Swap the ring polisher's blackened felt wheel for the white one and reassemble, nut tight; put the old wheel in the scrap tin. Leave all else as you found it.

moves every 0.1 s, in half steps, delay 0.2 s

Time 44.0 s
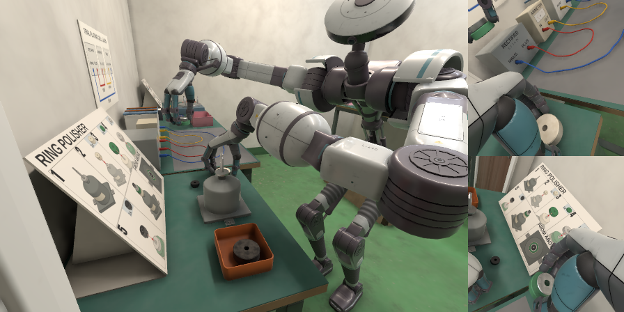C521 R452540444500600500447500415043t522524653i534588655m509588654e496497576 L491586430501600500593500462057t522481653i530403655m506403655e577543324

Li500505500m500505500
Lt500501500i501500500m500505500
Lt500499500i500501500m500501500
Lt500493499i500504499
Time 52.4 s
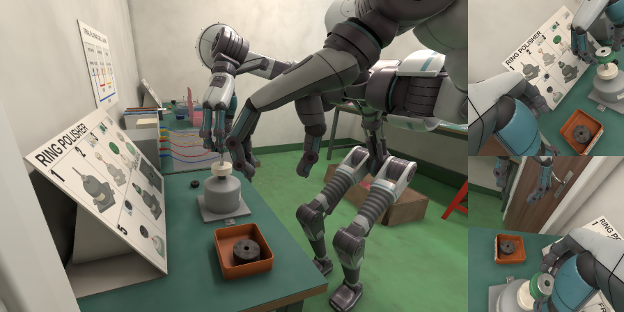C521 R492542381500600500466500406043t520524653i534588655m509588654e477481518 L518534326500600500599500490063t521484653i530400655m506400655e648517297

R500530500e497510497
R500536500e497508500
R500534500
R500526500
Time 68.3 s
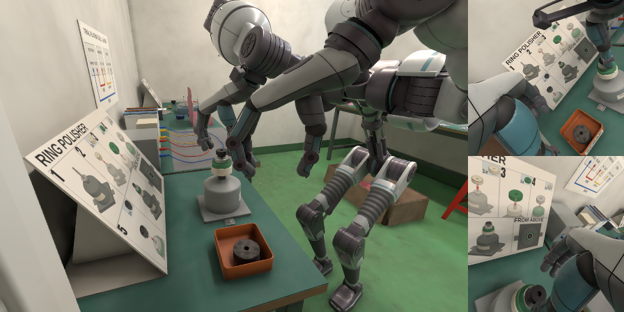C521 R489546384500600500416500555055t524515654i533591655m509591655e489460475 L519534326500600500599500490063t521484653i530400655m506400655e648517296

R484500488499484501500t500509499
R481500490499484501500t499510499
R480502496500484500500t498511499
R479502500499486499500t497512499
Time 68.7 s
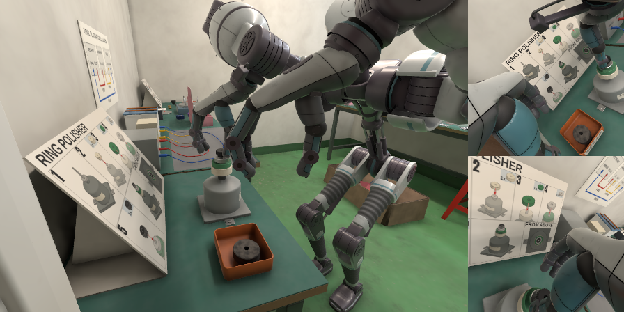C521 R487546381500600500411500546053t525518654i533591655m509591655e488461475 L519534326500600500599500490063t521484653i530400655m506400655e648517297

R480502505499486499500t496512499
R481500509500484500500t495512498
R485500513500482500500t493511498
R491500516500482500500t491506498
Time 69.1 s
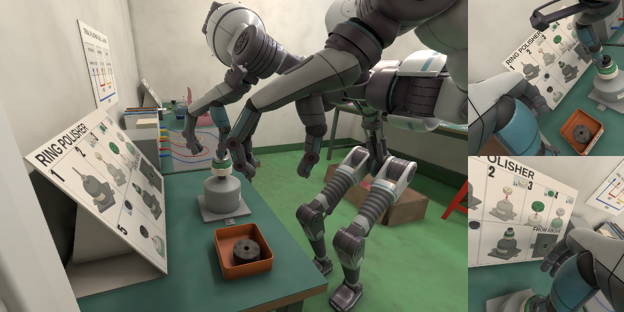C521 R482546380500600500407500536046t527525654i533591655m509591655e487462479 L519534326500600500599500490063t521484653i530400655m506400655e648517296

R495500518500482500500t489504499
R499500517500482500500t489498500
R505500514500484500500t492494501
R508502512500484500500t495492501
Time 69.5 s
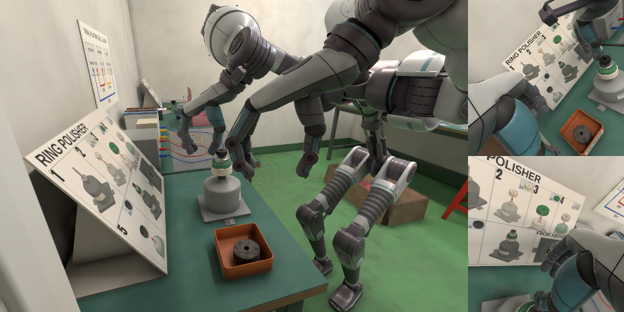C521 R480546382500600500403500525035t522535651i533591655m509591655e485462485 L518534326500600500599500490063t521484653i530400655m506400655e648517297

R512502508500482500500t497490501
R514502506499482499500t499489501
R517502504499484499500t501487502
R518502500500484500500t503487502e492512512
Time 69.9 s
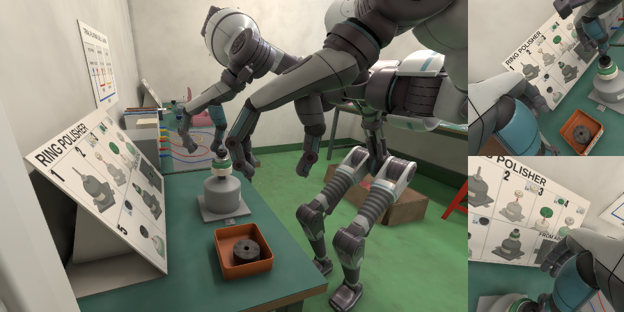C521 R481546385500600500401500514038t516533652i533591655m509591655e484462490 L518534326500600500599500490063t521484653i530400655m506400655e648517297

R522502494500484500500t504487502e493514507
R520502490500484500500t506490501
R516502485499484499500t508493501
R514500482499484499500t509497500
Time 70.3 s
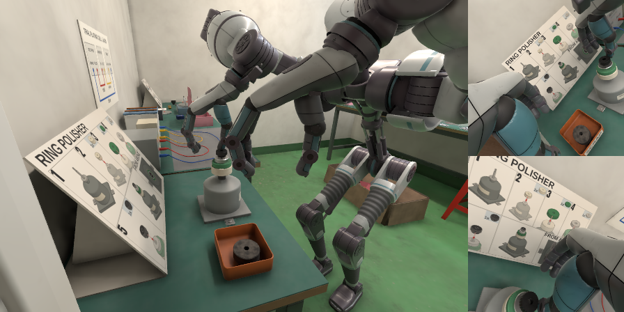C521 R484546385500600500400500504047t515524653i533591655m509591655e483464492 L518534326500600500599500490063t521484653i530400655m506400655e648517297

R511500482500486500500t509501500
R508500479500486500500t508504500
Rt506506500
Rt504508500
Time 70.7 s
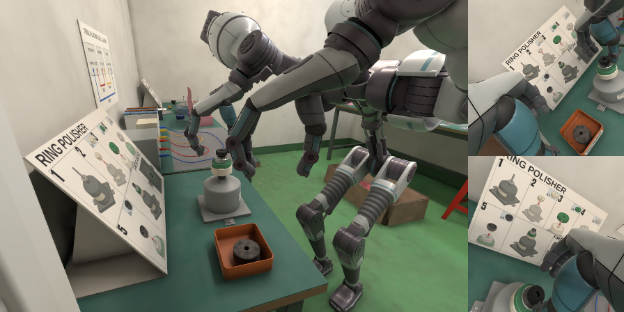C521 R487546382500600501400500491055t521515653i533591655m509591655e483465491 L519534326500600500599500490063t521484653i530400655m506400655e648517297

Rt503510500
Rt502511500
Rt501512499
Rt501513499
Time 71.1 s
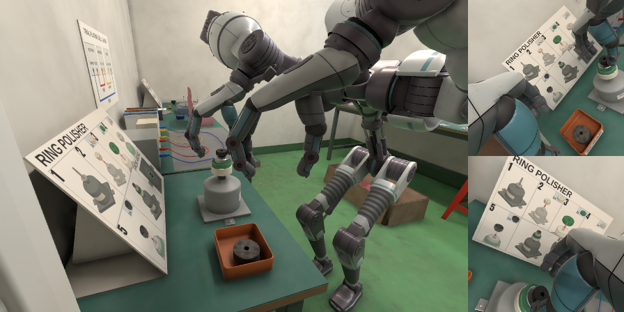C521 R487546381500600501401500488054t524517654i533591655m509591655e483465491 L519534326500600500599500490063t521484653i530400655m506400655e648517297

R497502494499498501500t500514499
R496500487499494501500t500515499
R494500481500490500500t501516498
R490500480500490500500t501516498
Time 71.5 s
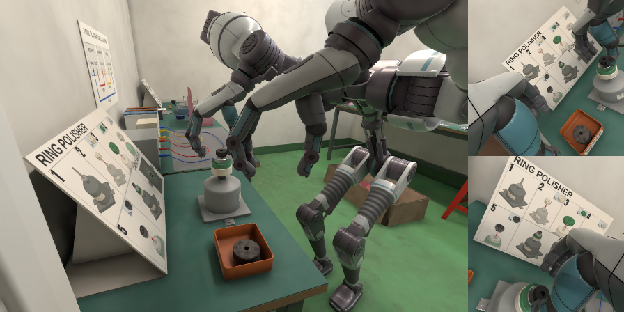C521 R488546380500600500401500486052t522519654i533591655m509591655e483465491 L519534326500600500599500490063t521484653i530400655m506400655e648517297

R484502482500490500500t501517498
R480502486499488499500t499517497
R476502492499488499500t497516497
R477500499500488500500t494512497
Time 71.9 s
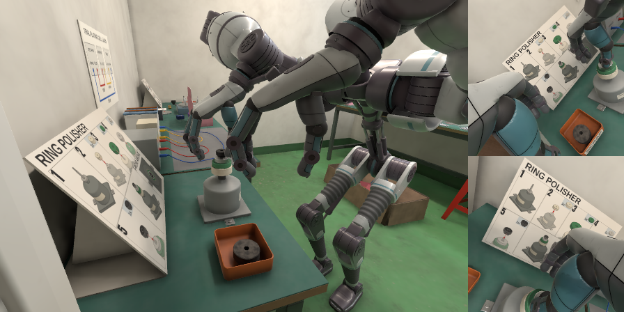C521 R487546376500600500402500480047t526523654i533591655m509591655e483466490 L519534326500600500599500490063t521484653i530400655m506400655e648517297

R481500503499488501500t493505499
R484500506499488501500t491502499
R487500509499486499500t491497501
R490500509500486500500t493493501
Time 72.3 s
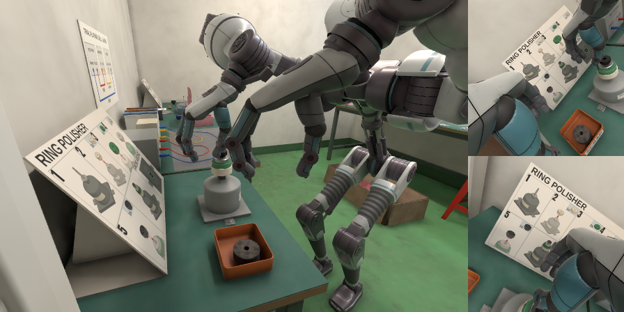C521 R483546375500600500404500472033t525537651i533591655m509591655e482467492 L518534326500600500599500490063t521484653i530400655m506400655e648517297

R492502512500488500500t494490502
R498502515500488500500t496488502e498498528
R503502516499488499500t497487502
R509502516499486499500t498485502
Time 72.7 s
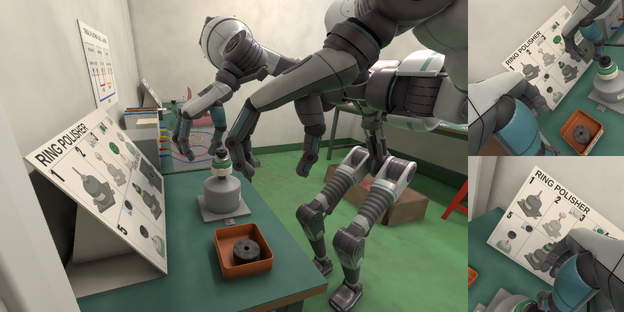C521 R481546376500600500407500464035t520536652i533591655m509591655e481469496 L518534326500600500599500490063t521484653i530400655m506400655e648517297

R513504515500488500500t499484501
R516504512500488500500t501482501
R521504508500488500500t503482501
R522502504500488500500t506486501
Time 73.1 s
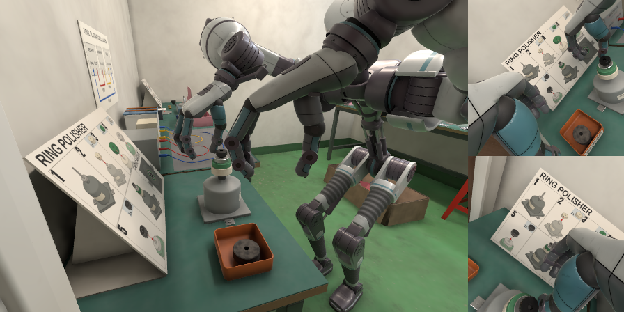C521 R481546379500600500410500456041t516530652i533591655m509591655e480469502 L518534326500600500599500490063t521484653i530400655m506400655e648517297

R523500498501488499500t507492501
R522500494500488497500t507498501
R518502490499488499500t505503501
R516502488500488500500t504506501
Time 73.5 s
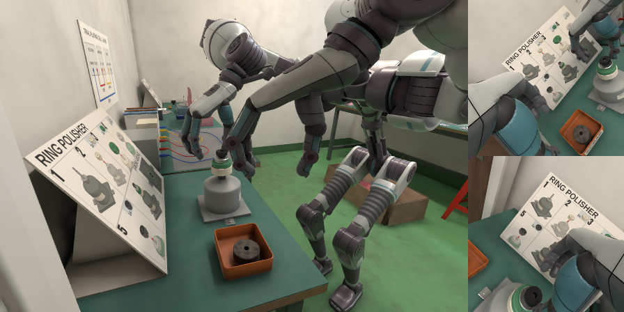C521 R485546380500600500414500449057t520513653i533591655m509591655e480469504 L519534326500600500599500490063t521484653i530400655m506400655e648517297

R514500485500490500500t501508500
R509498484500490500500t501509500
R507500481499488499500t500509499
R501500480500488500500t500510499
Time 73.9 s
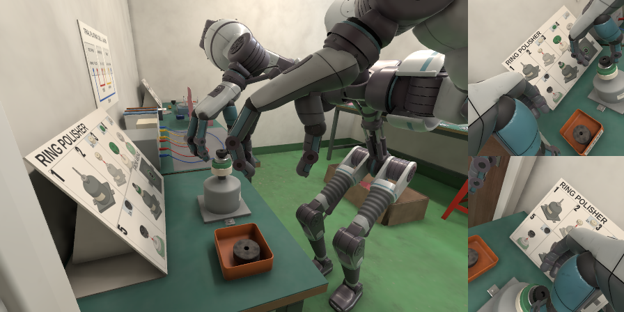C521 R489547377500600500419500441054t523517654i533591655m509591655e480470503 L519534326500600500599500490063t521484653i530400655m506400655e648517297

R495502480500488500500t500511499
R493500480500488500500t499512499
R488502484499488499500t498514499e500502497
R482502486499488499500t497514498
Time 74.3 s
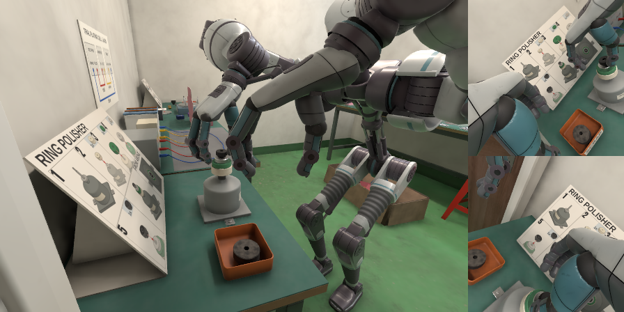C521 R490547374500600501424500435053t524518654i533591655m509591655e480471501 L519534326500600500599500490063t521484653i530400655m506400655e648517297

R479502492499488501500t495513498
R479502497499488501500t493508498
R480502502500488500500t491505499
R481502506500488500500t490500499
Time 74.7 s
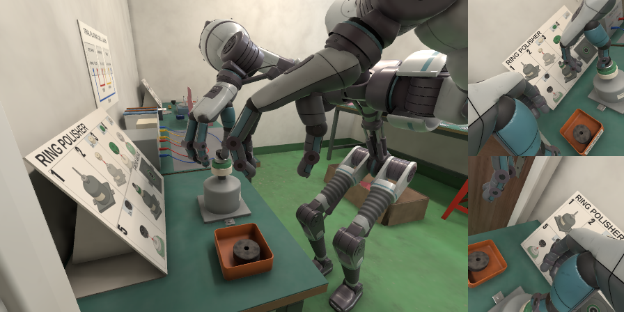C521 R487547371500600500430500429039t527532652i533591655m509591655e479472501 L519534326500600500599500490063t521484653i530400655m506400655e648517296

R485502511500486500500t491495500
R489502512500486500500t493492501
R492502515500488500500t495489501
R498502515499488499500t497487502
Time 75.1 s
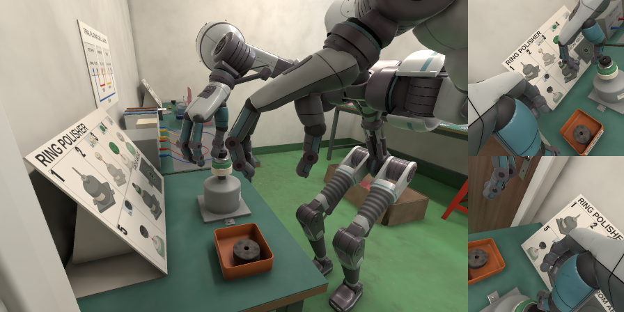C521 R484547372500600500435500424034t520536651i533591655m509591655e479473504 L518534326500600500599500490063t521484653i530400655m506400655e648517297

R503504519499488499500t499486502
R509504519500488500500t501485502
R513504518500488500500t503484502
R516502512500488500500t506486502
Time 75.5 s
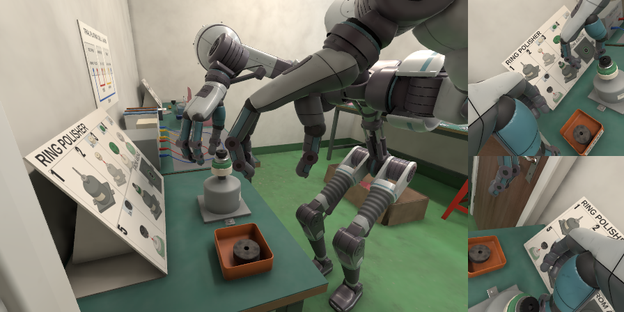C521 R483547375500600500443500418042t515529652i533591655m509591655e478475509 L518534326500600500599500490063t521484653i530400655m506400655e648517297

R521502508501488499500t507487502
R524500506500488500500t509493501
R523500501499488499500t508499500
R520502498499490499500t506503500
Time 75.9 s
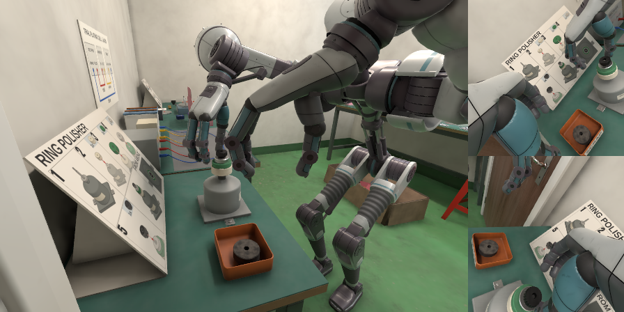C521 R487547377500600500450500413056t519514654i533591655m509591655e478476512 L518534326500600500599500490063t521484653i530400655m506400655e648517297

R518502502501490499500t504506500
R516502515501488499500t502508500e502496517
R514500522500488500500t500508499
R512498522500488500500t497506499
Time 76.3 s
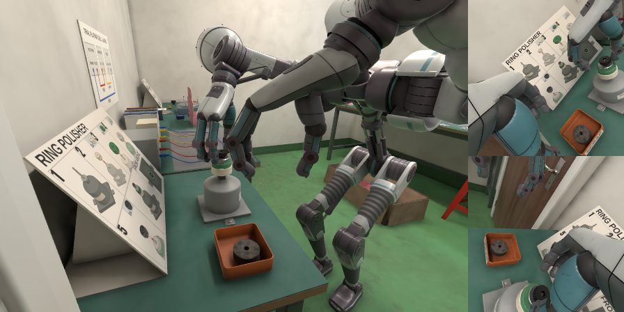C521 R491547378500600500457500410052t525519654i533591655m509591655e478477513 L518534326500600500599500490063t521484653i530400655m506400655e648517297

R509498513500490500500
R504500504
hold
hold
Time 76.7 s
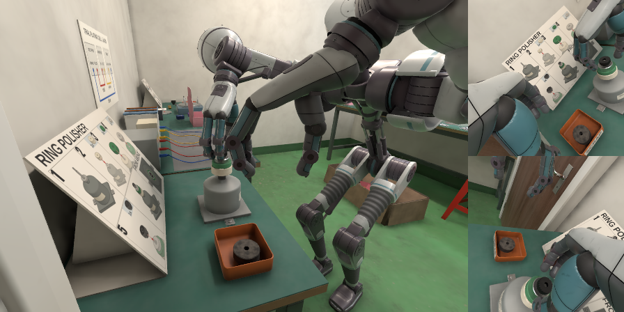C521 R493547381500600500463500407046t522524653i533591655m509591655e478477517 L518534326500600500599500490063t521484653i530400655m506400655e648517297

hold
Ri500499500m500498500
Rt499504500i500495500m500495500
Rm500495500
Rt500504500i500495500m500495500
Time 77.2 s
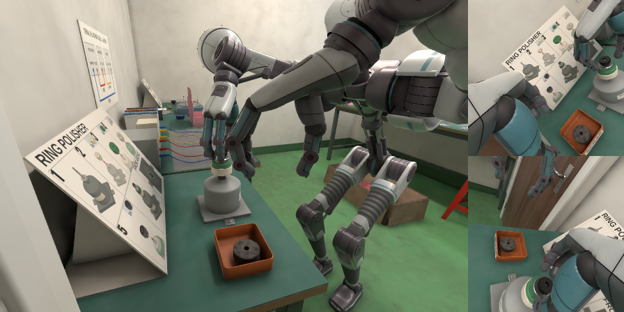C521 R493547381500600500463500407045t522525653i533590655m509590655e478477517 L518534326500600500599500490063t521484653i530400655m506400655e648517297

Rt500504500i500495500m500495500
Ri500495500m500495500
Rt500503500i500495500m500495500
Rt500504500i500495500m500495500
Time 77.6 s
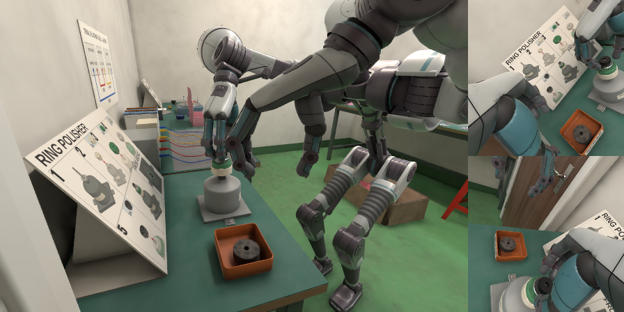C521 R493547381500600500463500407033t521530653i533584655m509584655e478477517 L518534326500600500599500490063t521484653i530400655m506400655e648517297

Rt500504500i500495500m500495500
Rt500504500i500495500m500499500
Rt500504500i500495500
Rt500501500i500499500m500498499
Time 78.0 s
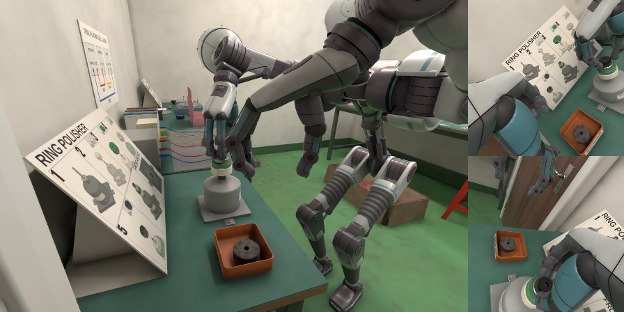C521 R492547380500600500463500407024t522534653i533578655m509579655e478477517 L518534326500600500599500490063t521484653i530400655m506400655e648517297

Rt501510497i499495498m500492497
Rt502519494i499490496m499488495
R501500501500506500500t502520494
R501500501500534500500t502520495i498489497m499488496e491526484
R501500499500566500500t502522493i498489496e485538462
R501500499500586500500t503524492i497487495m500486494
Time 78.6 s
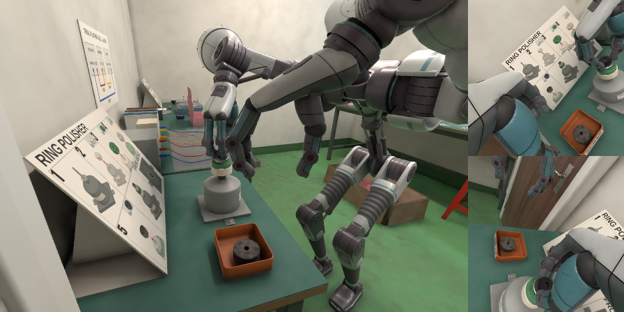C521 R493547381500600500462500408019t522536652i534575654m509578654e478477517 L518534326500600500599500490063t521484653i530400655m506400655e648517297

R500498497501594501500t505527491i497486495m499484493
R500498500503598503500t507527491m499483493
R500498500503600503500t509527491
R499498501503600503500t511527491e526456391
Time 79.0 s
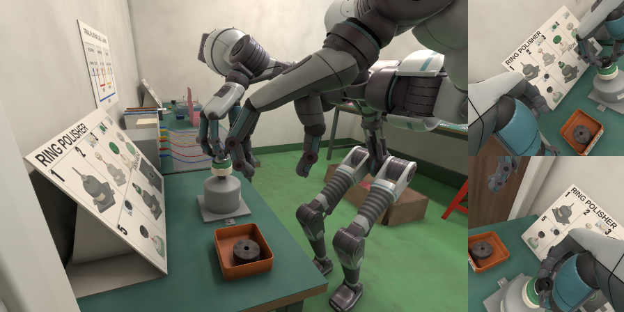C521 R493547380501600499416501445019t516537652i534574654m509579655e477478502 L518534326500600500599500490063t521484653i530400655m506400655e648517297

R499498501503598503500e532456391
R500498503503570503500
Rt505527491m499478491
Rt502525491m498476490
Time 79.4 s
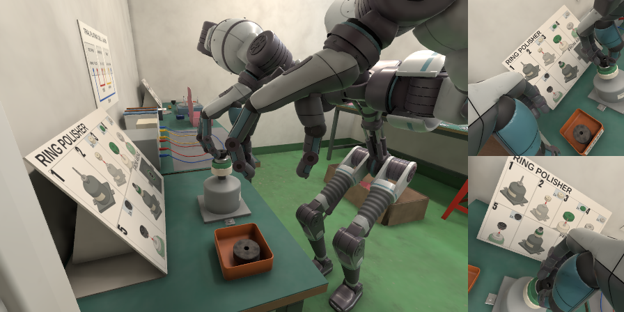C521 R492547379501600499400501508015t523540652i533570653m509581656e481472483 L519534326500600500599500490063t521484653i530400655m506400655e648517296

R502496511503502500500t496520493m498476490
Rt495521492i499491497m499480492
hold
R504498513t497513495i499495498m500488495
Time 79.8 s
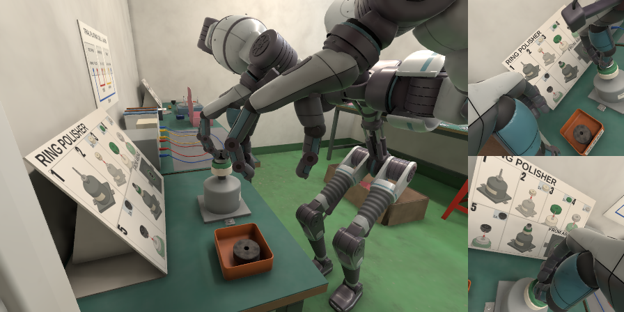C521 R492547378500600499401500514009t529544651i532568652m508580655e482472481 L518534326500600500599500490063t521484653i530400655m506400655e648517296

R504498513500498500500t499502499i499500499m499497499
R502498511500494500500t500499500i499501500m499500500
Ri499501500m499500500
Rt498499500
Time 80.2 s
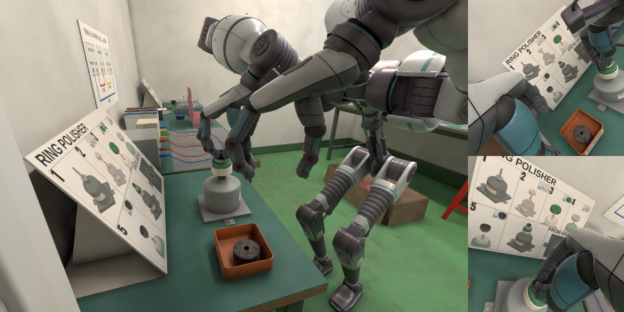C521 R492547379500600500401500513011t530544651i533570653m509581656e482472482 L518534326500600500599500490063t521484653i530400655m506400655e648517297

Ri499499499m499501500
R503490506t497497500i499501499m499504500
R503466506t493490501i500510500m500507499
R499442511500498500500t490484501i500516500m501508499
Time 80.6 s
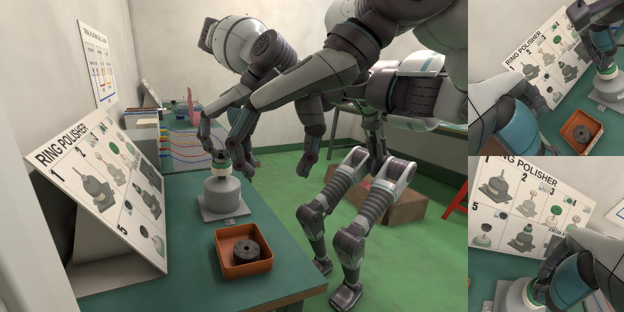C521 R492547379500600500401500512016t532541652i533573654m508582656e481472483 L518534326500600500599500490063t521484653i530400655m506400655e648517297

R499430523500488500500t491482501i500519500m501509499
R497440535501478499500t496486500i500515500m501509499
R494460551500468497500t499489500i500511500m500510499
R491478559499462499500t500490500i501509501m500510500e491500604
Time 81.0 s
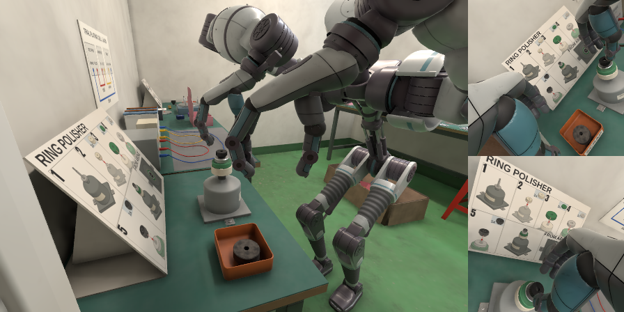C521 R492536383499600500400499507048t521524653i533592654m509592655e482467490 L518534326500600500599500490063t521484653i530400655m506400655e648517297

R491486565500460500500t500490500i501510501m500511500
R495486563500460500500t500489500i500510500m500511500
R497488562500462497500t500489500i500511500m500511500e491536607
R494486562500462497500t500488500i500511500m500511500e488558607
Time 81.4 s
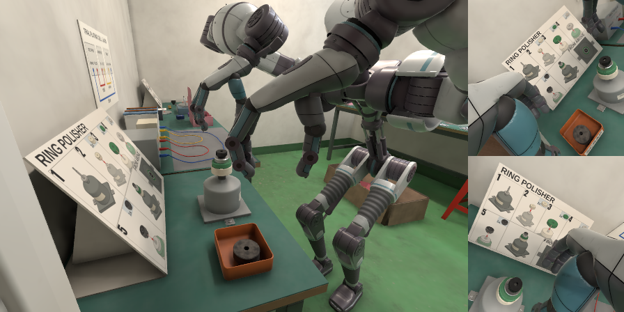C521 R491531394499600500402500481073t521511653i534605655m509605655e481468511 L518534326500600500599500490063t521484653i530400655m506400655e648517297

R491488562500460497500i500508500
R492488560499462499500
R494488556499464499500
R497490545500472500500
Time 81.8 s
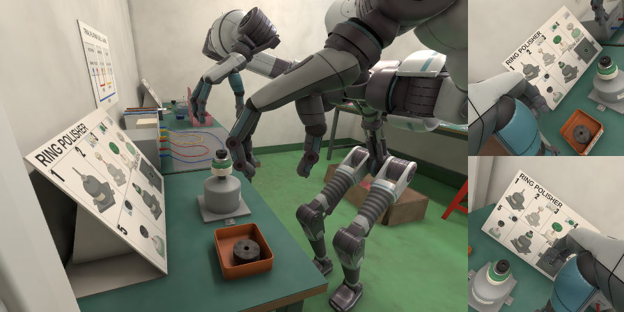C521 R490529407500600500411500454099t521498653i534617655m509617655e480478532 L518534326500600500599500490063t521484653i530400655m506400655e648517296

R497494524
hold
R499500496500500497500
hold
